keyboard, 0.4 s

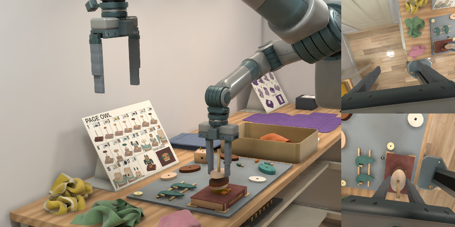R 149 567 1739, 1 100 0, 85 -1 -52, 51. L -138 197 1329, 0 100 0, 55 0 83, 128. Base. Camera 680, -1 20 98, 100 3 0

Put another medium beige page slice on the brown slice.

R> f6 x10
